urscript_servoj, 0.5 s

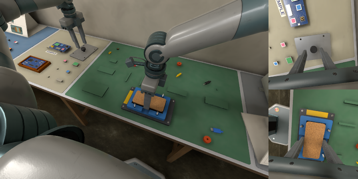R joints 115 -6 -114 109 108 -58 7, 419 128 49, 0 0 -100, 99 13 0, 67. L joints 112 69 -121 69 101 -83 -91, 583 678 64, 0 0 -100, 100 2 0, 48. Torso joints 577. Base. Camera 121 40 513, 54 30 -79, 48 -88 0
servoj([2.0130, -0.1054, -1.9925, 1.9072, 1.8846, -1.0124, 0.1304]) # right
rq_move(122) # right
servoj([1.9462, 1.1996, -2.1058, 1.2058, 1.7574, -1.4433, -1.5883]) # left
rq_move(159) # left
set_torso([0.577])
set_base([0.000, 0.000, 0.0000])

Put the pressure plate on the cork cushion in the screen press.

servoj([2.0023, -0.1085, -2.0038, 1.9100, 1.8689, -1.0025, 0.1390]) # right
rq_move(126) # right
servoj([1.9042, 1.1964, -2.1029, 1.2025, 1.7597, -1.4047, -1.5883]) # left
set_base([0.000, 0.000, -0.0002])
